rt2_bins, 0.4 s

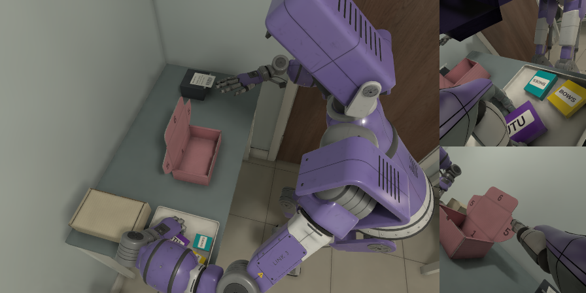R 440 -287 837, 45 35 -82, 64 52 57, 28, tips 55 104 74, 26 140 101, 4 153 102, -18 145 97. L 464 311 750, 0 0 -100, 31 95 0, 50, tips 16 -15 124, 21 -79 125, 4 -80 125, -12 -79 122. Base. Camera 236 501 1670, 18 -53 -83, -95 -32 -1

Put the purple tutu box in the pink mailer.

0 128 128 128 128 128 128 182 128 128 128 128 125 131 128 128 128 128 128 128 128 126 139 128 128 128 163 128 128 128 128 128 128 128 128 128 128 128 128 128 128 128
